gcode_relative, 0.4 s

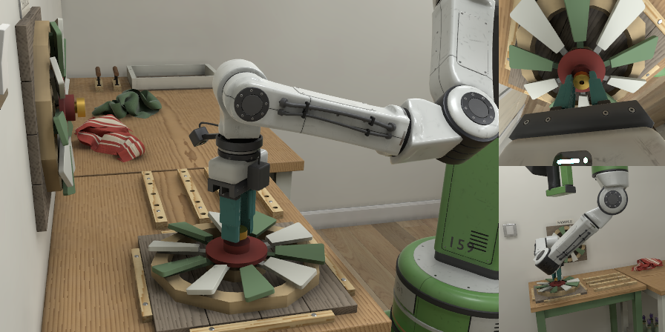R 809 -106 82, 0 0 -100, -99 -13 0, 29. Base. Camera 1448 435 483, -73 -60 -33, -64 77 2

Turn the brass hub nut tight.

G91 G1 X0.0 Y0.0 Z0.0 A0.0 B0.0 C-44.6 S0.0
